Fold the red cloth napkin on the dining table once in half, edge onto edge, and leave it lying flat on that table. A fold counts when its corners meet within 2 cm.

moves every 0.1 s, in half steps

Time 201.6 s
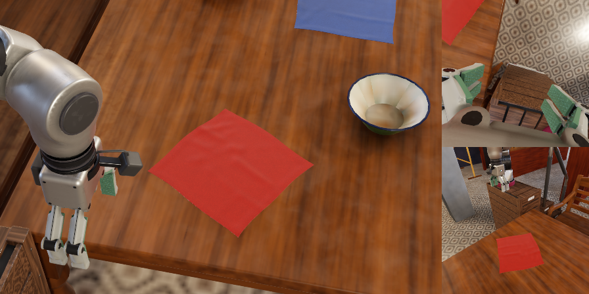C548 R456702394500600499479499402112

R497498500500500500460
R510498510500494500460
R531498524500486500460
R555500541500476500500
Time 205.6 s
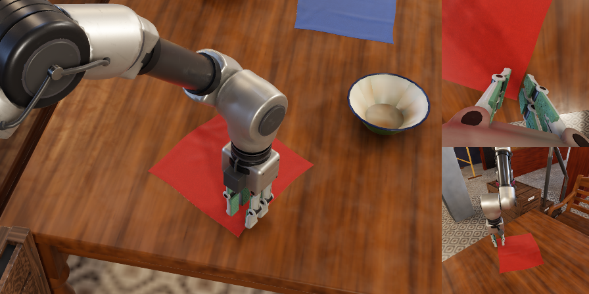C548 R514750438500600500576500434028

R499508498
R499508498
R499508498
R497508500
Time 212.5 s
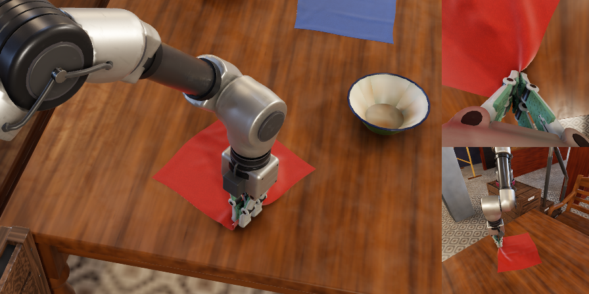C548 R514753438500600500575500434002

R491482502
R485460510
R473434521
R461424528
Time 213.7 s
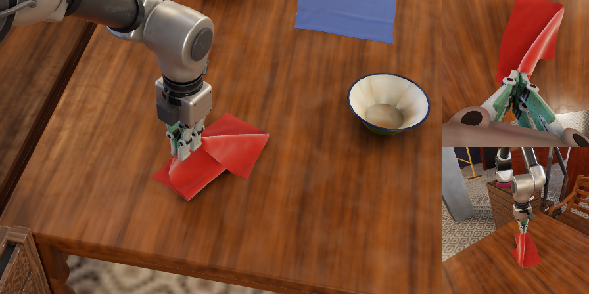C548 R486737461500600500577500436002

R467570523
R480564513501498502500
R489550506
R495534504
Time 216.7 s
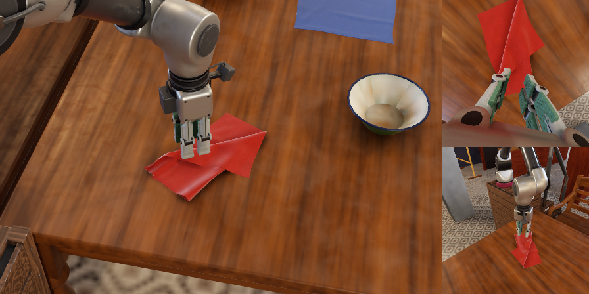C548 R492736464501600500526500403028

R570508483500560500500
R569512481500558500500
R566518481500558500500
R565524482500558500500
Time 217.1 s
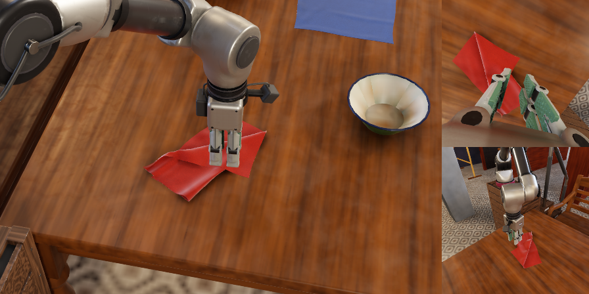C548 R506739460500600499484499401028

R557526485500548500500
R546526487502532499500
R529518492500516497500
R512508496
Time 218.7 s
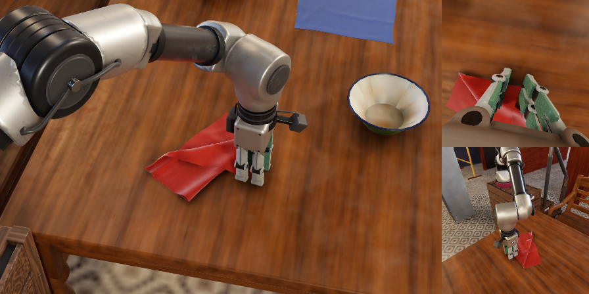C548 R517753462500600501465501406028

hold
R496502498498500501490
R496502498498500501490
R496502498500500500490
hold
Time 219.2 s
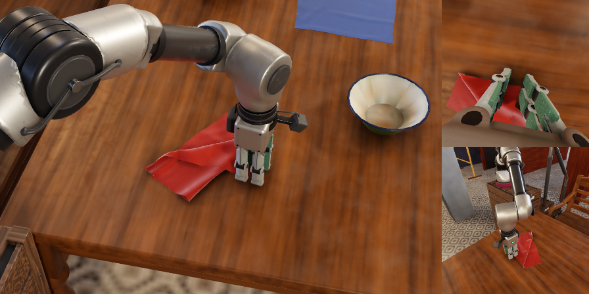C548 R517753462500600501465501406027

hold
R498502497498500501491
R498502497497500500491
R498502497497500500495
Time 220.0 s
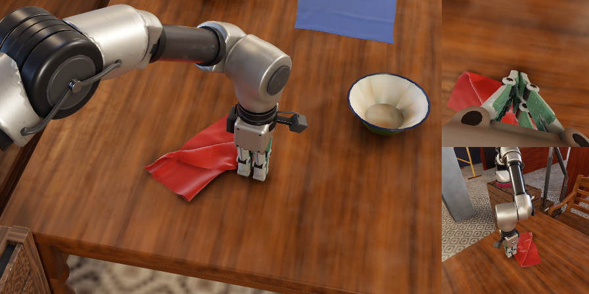C548 R517753462500600501465501406002

hold
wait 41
R491482505499492498500
R486462514499480498500
R478444530502462496500
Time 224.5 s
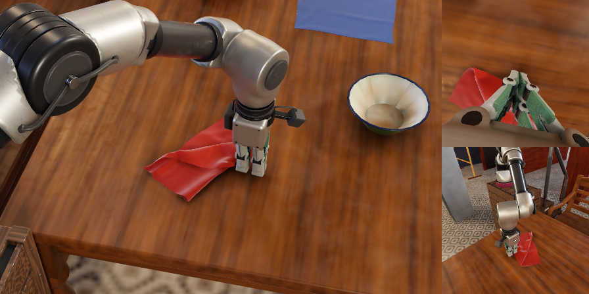C548 R516750464500600500471500404002

R474440544501446494500
R469446558501438494500
R468460566501438494500
R473476572501438494500
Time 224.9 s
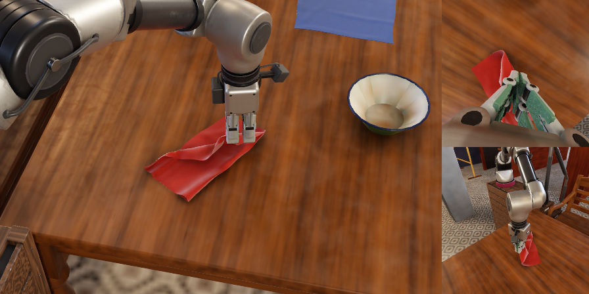C548 R511740475503600502511502401002

R474490577501436494500
R478510576503436495500
R483522572503438495500
R492532560503446495500
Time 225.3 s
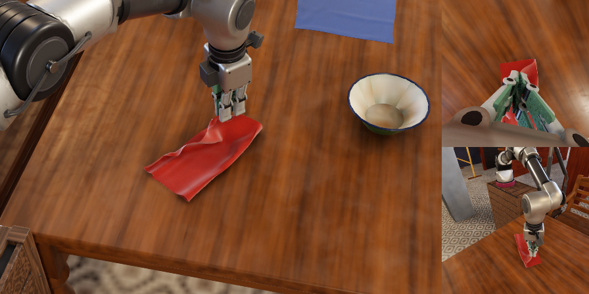C548 R506742490505600505553501415002

R498536545502454496500
R502536529502470496500
R504530518503484498500
R503516508502494499500
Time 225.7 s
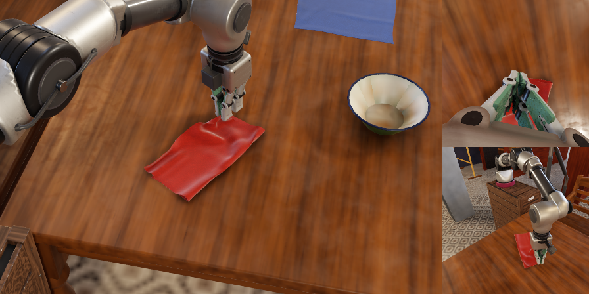C548 R506749498506600507571500430002

hold
R497496500
hold
R498496497500500500526
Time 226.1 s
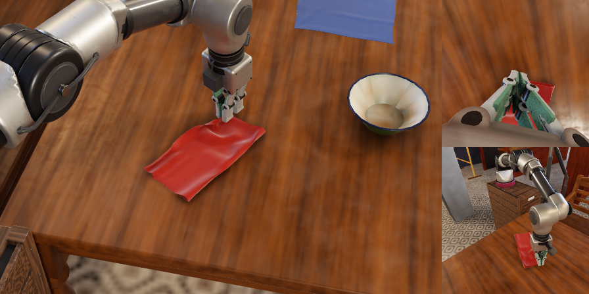C548 R507750498506600507572500431002

hold
hold
R497496500
hold
hold
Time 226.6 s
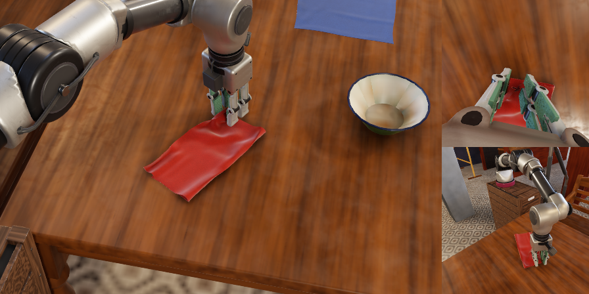C548 R507750498506600507572500431028

R497496500
R489494506502500499500
R481492515503500500500
R475494520503500500500
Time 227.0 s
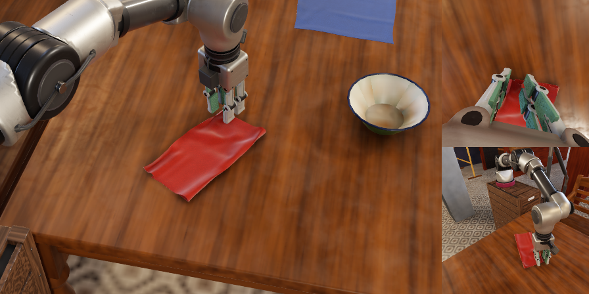C548 R505750500506600508572501431028

R476498521
R476500519502500499500
R483496514
R487474506502500499500
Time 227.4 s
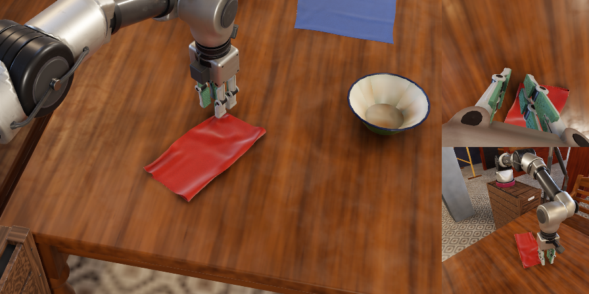C548 R501750504506599508572501431028

R486452498
R473428495
R457420491498500501500
R433418487497500502500
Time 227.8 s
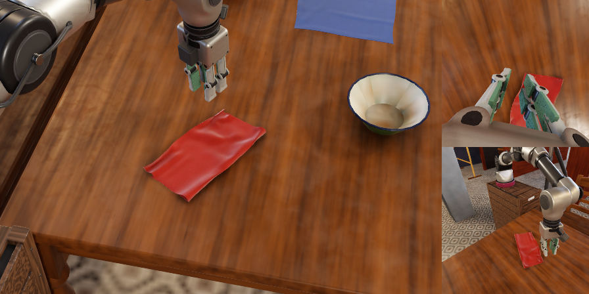C548 R495736503506599509572501431028

R414426484495500504500
R400438483494500505500
R394450482494500505500
R390460480494500505500
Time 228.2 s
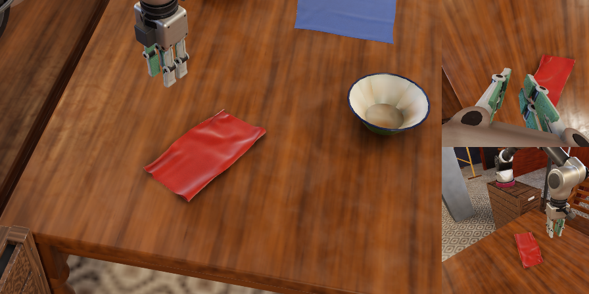C548 R478726500504600506572501431028

R387466480494500505500
R384474479494500505500
R385478481495500504500
R400484483495500504500
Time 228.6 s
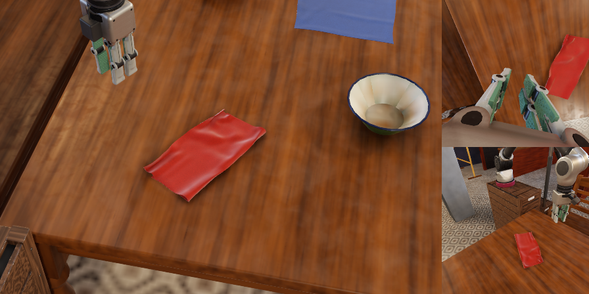C548 R452720495502600502572500431028

R423488487495500504500
R455494492
hold
hold
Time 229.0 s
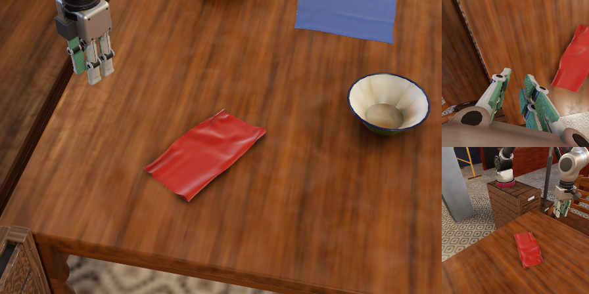C548 R445719494501600501572500431028

hold
hold
R518498481
R540500461500498500500
R561506439500496500500
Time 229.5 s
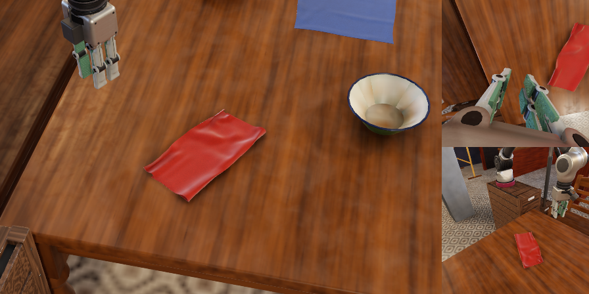C548 R449720490500600500572500431028

R571512429500494500500
R577522424
R577530426499496498500
R572542430499494498500
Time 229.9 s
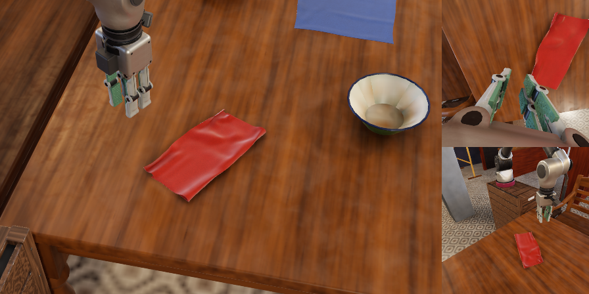C548 R464724476500600500575501433028

R568556434499494498500
R561570442499496498500
R551578452499496498500
R535574464
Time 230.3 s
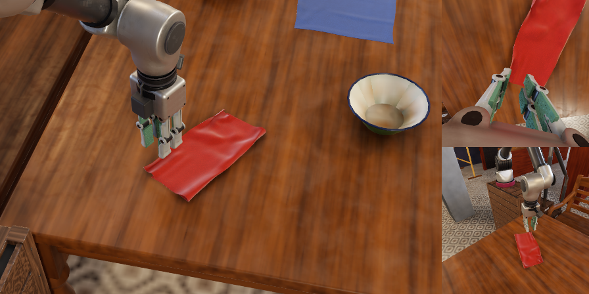C548 R477738464499600500577500436028

R523564477
R512548486
R505534491
R503520495
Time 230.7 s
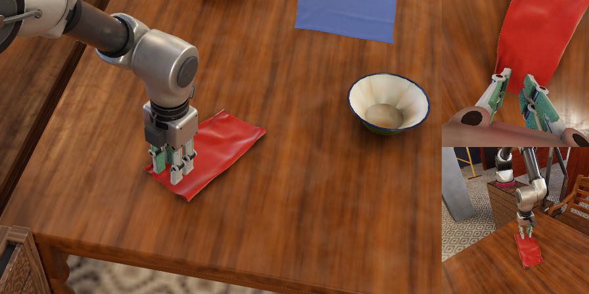C548 R481750461500600500577500436028

R500512497
hold
hold
hold
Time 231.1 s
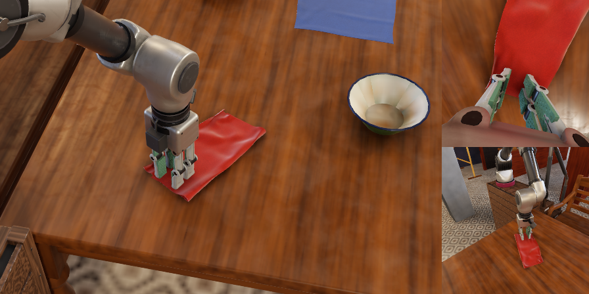C548 R481752461500600500577500437028

hold
R502498496
R505498493
R508498491
R509496493
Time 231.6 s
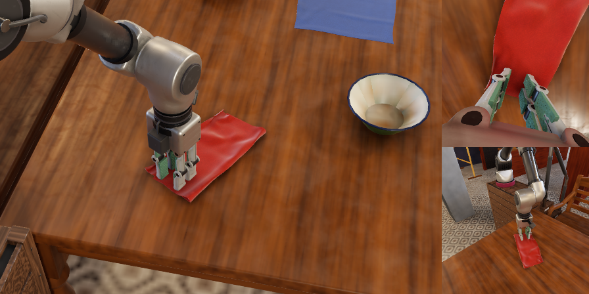C548 R483752460500600500577500437028

R511496491
R513496490
R510496490
R507498492
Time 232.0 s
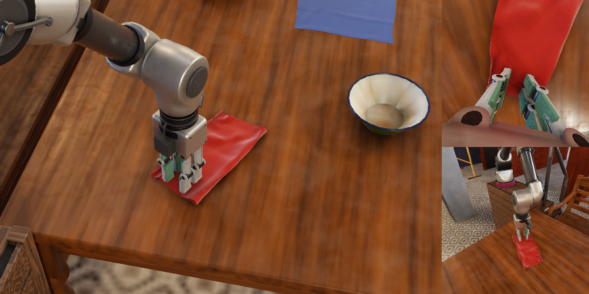C548 R485752458500600500577500436028

hold
R502496499
hold
hold
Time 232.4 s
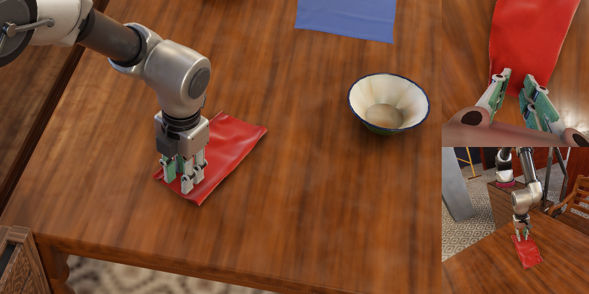C548 R486752458500600500577500436028

hold
R493484501
R487470506
R475462517502498499500
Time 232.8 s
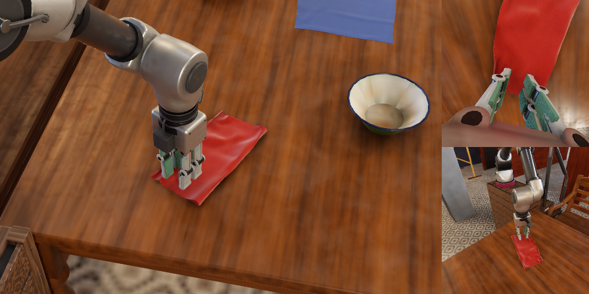C548 R484748459500600500577500437028

R464468526
R456486532500498500500
R456506532500498500500
R467522523500498500500
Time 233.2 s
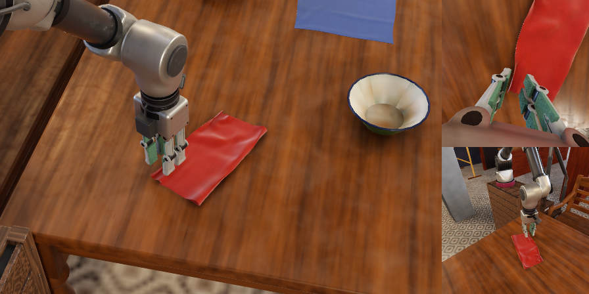C548 R477747464501600500578500438028

R480526513
R491520505
R496514501
R499506498
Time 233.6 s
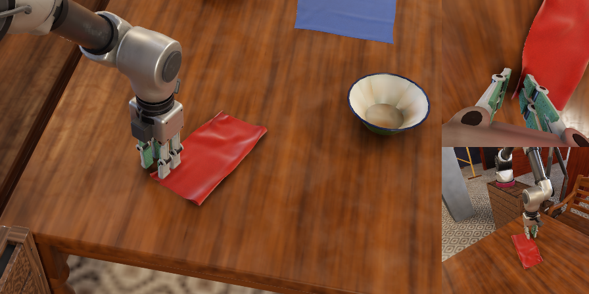C548 R475752466500600500579500438028

R499504498
hold
hold
R499502498500498500472
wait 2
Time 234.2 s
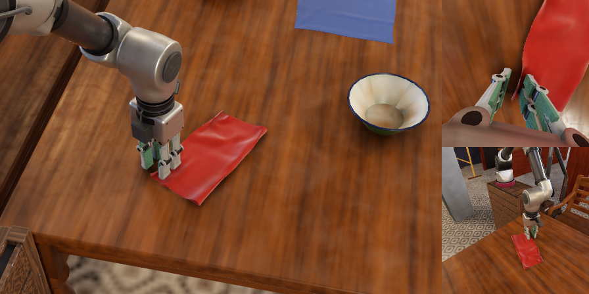C548 R475752466501600500579499439028

hold
hold
hold
hold
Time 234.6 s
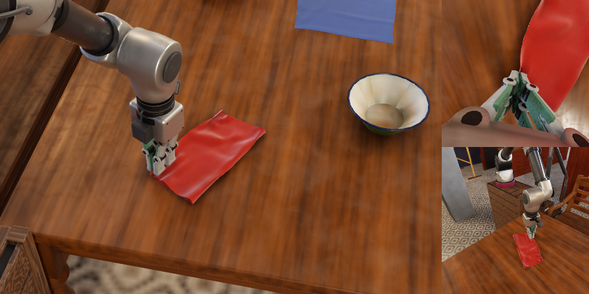C548 R475752466501600500579499439002

hold
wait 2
R500482497
R505462496
R512440493
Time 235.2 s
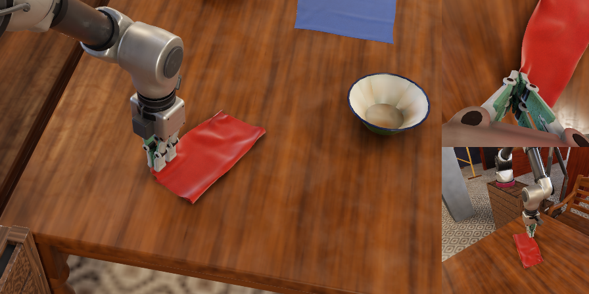C548 R476748466501600500579500439001

R521430488
R533426484
R541434478
R550444473
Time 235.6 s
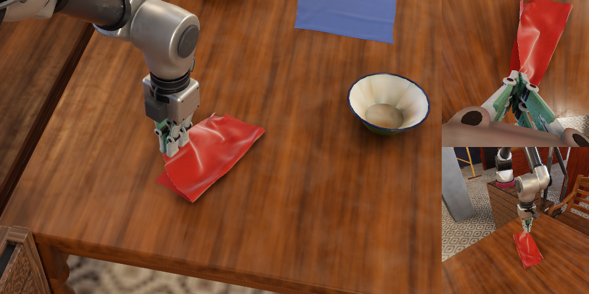C548 R483734463500600500579500439001

R558454467
R563468463500500500500
R563482460
R555496464
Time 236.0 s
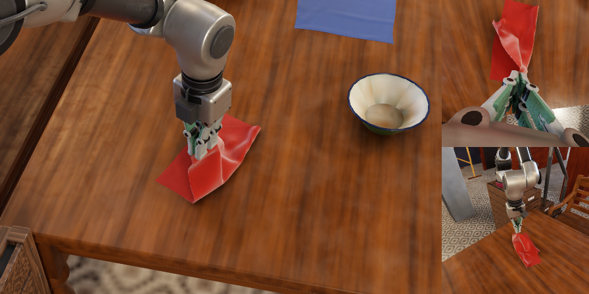C548 R496729456500600500579500439001

R542502469
R522502483
R507498492
hold
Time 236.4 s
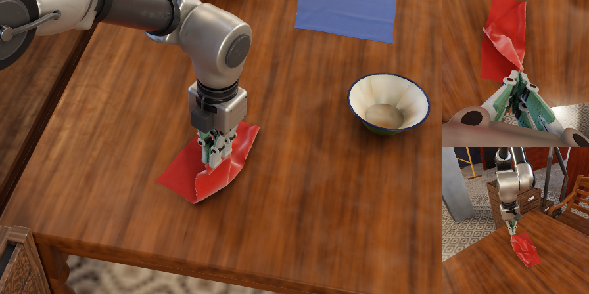C548 R501730453500600500579500439001

hold
hold
R512498483
R528504465
R542516447
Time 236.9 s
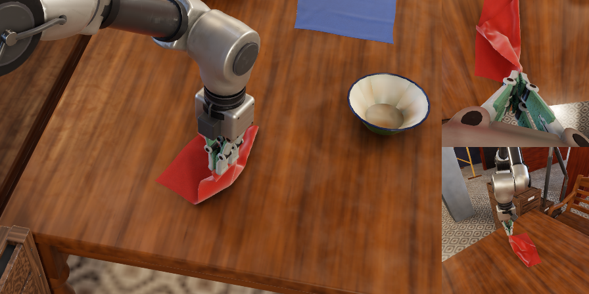C548 R505731448500600500579500439001

R547526440
R547540440
R543550445
R534554456
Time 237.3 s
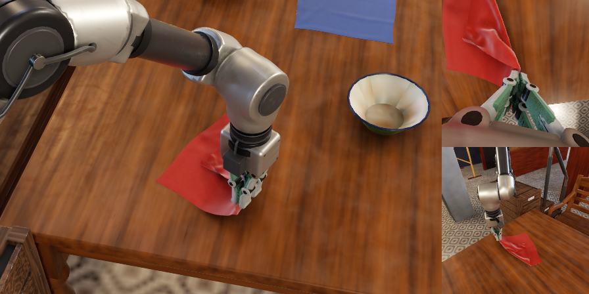C548 R514741437499600500579501439001

R522552467
R512542480
R507532487
R502518493
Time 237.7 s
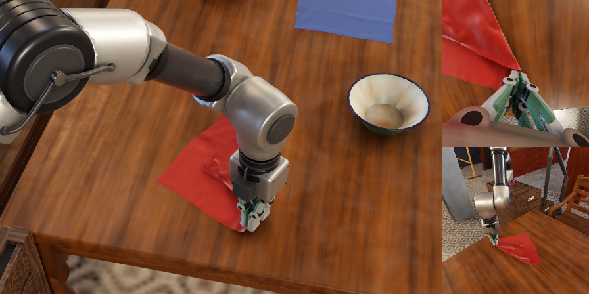C548 R517749433500600500579500439001

hold
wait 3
R499496498500500500526
hold
hold
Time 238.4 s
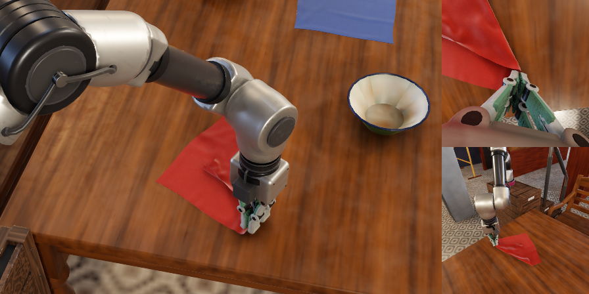C548 R517750433500600500579500439001

hold
hold
hold
R497492500
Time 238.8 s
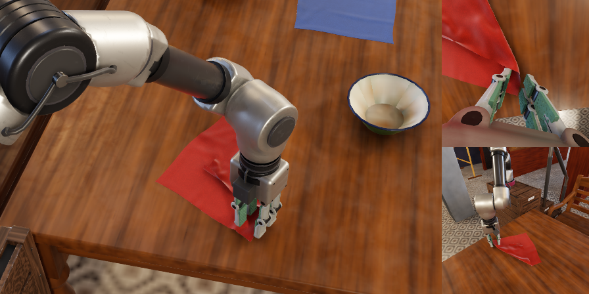C548 R517750433500600500579500439028

R494472502
R492450506502496499500
R488440514502476499500
R483444524500454500500
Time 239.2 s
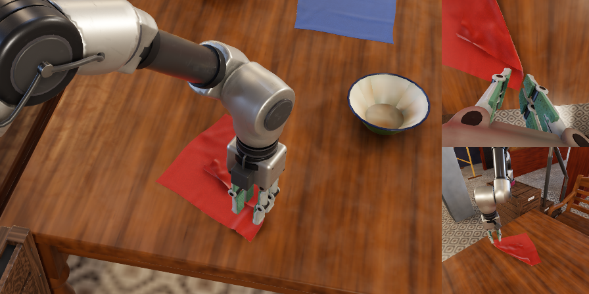C548 R516741435500600501585500448028

R479454532500440500500
R475462535500436500500
R473472540500434500500
R471480544499434498500
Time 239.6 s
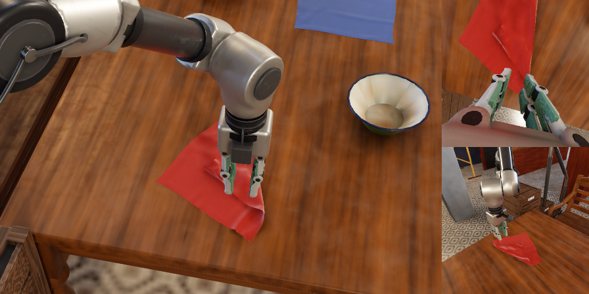C548 R511734443500600501600500491028

R470490546499434498500
R469498545500434500500
R469508545500432500500
R472516542502432499500
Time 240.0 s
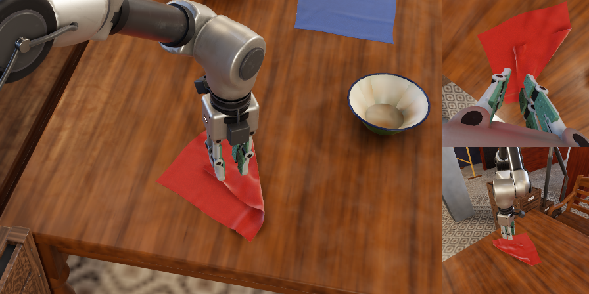C548 R505735452500600500593500538028

R474524538502434499500
R478530533500438500500
R480540529500454500500
R485544522500474500500
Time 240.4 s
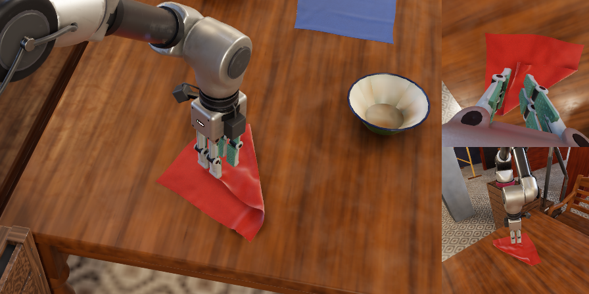C548 R501743459500600500572500569028

R488544514503490500500
R492536509
R496528501
R497518500500500500500
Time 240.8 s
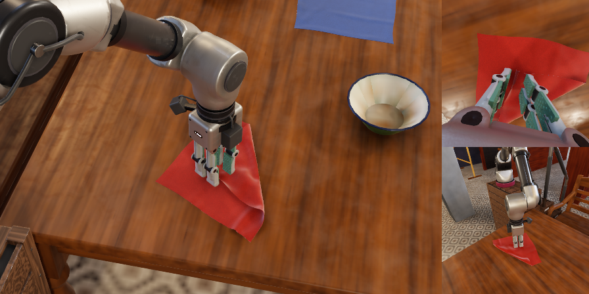C548 R500751461500600501570500571028

hold
hold
R499496498
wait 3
R497496500500500500472
hold
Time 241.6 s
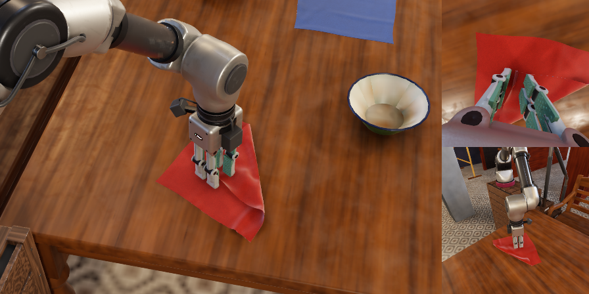C548 R500752461499600500570500571028

hold
R499498498
hold
hold
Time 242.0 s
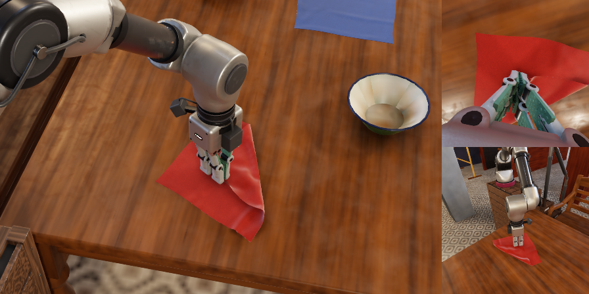C548 R500752461499600500570500571001

hold
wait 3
R507478499
R516458500502504499500
R526446500502522499500
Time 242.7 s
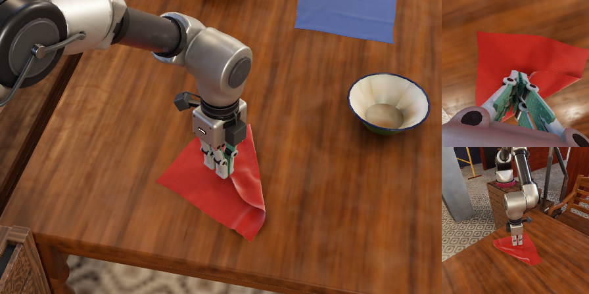C548 R502747461500600501572500569001

R531448501502542499500
R538450500502554499500
R541454501503556500500
R547462501503556500500
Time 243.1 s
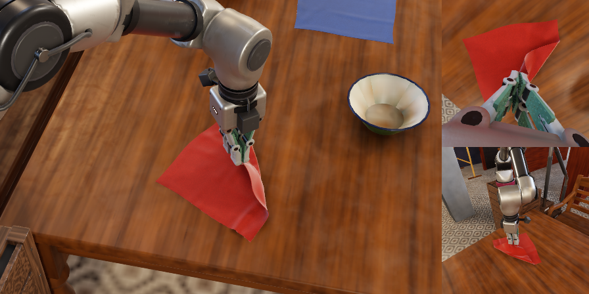C548 R510738462501600502592499539001

R551470503503556500500
R555478502502556499500
R557486501502556499500
R557496504502556499500
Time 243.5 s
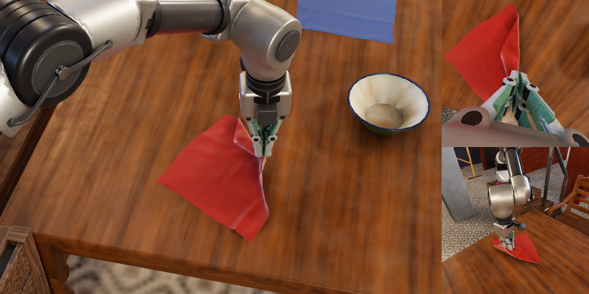C548 R522734463502600503600498500001

R555508502503558500500
R552518502504558499500
R550526502503556498500
R544534504503556498500
